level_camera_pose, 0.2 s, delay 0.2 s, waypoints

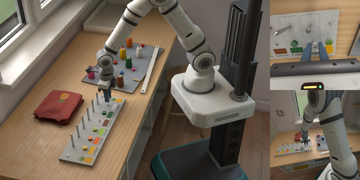R -155 1116 1437, 0 100 1, 27 -1 96, 19. Base. Camera 1176, -1 60 80, 100 2 0
R461779609500600501527499596019 B500500500

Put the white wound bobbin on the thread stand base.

R461780607500600501527500596016
